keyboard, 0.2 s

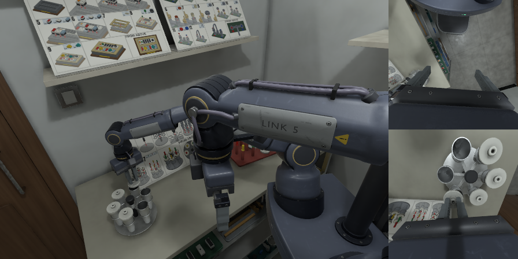R -303 586 617, 0 100 0, -74 0 -67, 15. L 15 351 296, 0 100 0, 11 0 -99, 110. Base. Camera 727, -4 51 86, 100 9 0

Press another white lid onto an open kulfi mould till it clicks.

R> a4 f10 s3 x15
